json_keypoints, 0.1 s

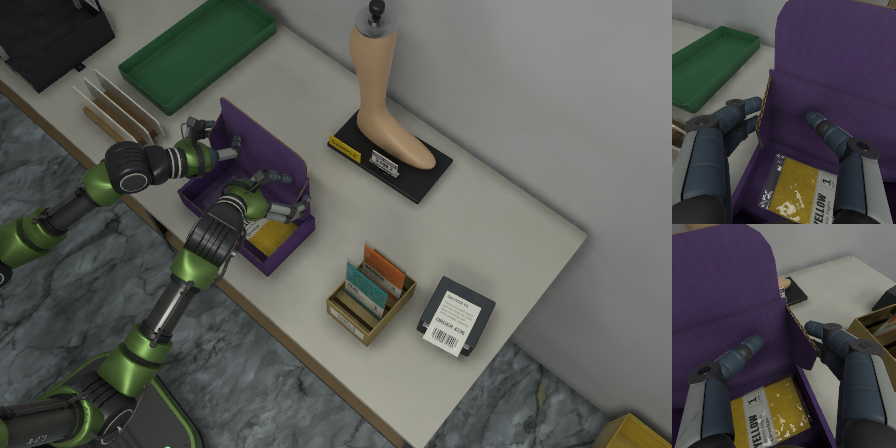R 719 -90 183, 85 -17 -50, -19 -98 0, 45, tips 0 -32 146, 12 30 146, -12 31 147. L 696 116 182, 79 36 -50, 41 -91 0, 44, tips 0 31 146, 12 -31 147, -12 -30 147. Base. Camera 379 -602 1267, 29 33 -90, 74 -67 0
{"right": {"points": [616.9, -69.3, 242.7, 725.3, -57.6, 182.9, 712.6, -121.7, 182.9], "thumb": [0.0, -32.0, 145.6], "index": [11.5, 30.3, 146.5], "middle": [-11.5, 30.8, 147.1]}, "left": {"points": [600.8, 73.4, 242.2, 708.9, 86.6, 182.4, 682.6, 145.4, 182.5], "thumb": [0.0, 31.3, 145.6], "index": [11.5, -30.5, 146.6], "middle": [-11.5, -30.0, 146.6]}, "base": [0.0, 0.0, 0.000]}

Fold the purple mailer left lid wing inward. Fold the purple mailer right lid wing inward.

{"right": {"points": [617.4, -68.8, 242.8, 725.4, -57.8, 182.5, 713.0, -120.4, 182.7], "thumb": [0.0, -33.2, 145.3], "index": [11.5, 30.0, 147.1], "middle": [-11.5, 25.6, 146.1]}, "left": {"points": [601.0, 73.1, 242.3, 708.1, 88.2, 182.2, 683.6, 143.0, 182.4], "thumb": [0.0, 29.3, 145.6], "index": [11.5, -28.5, 146.5], "middle": [-11.5, -24.9, 145.2]}, "base": [0.1, 0.0, 0.000]}
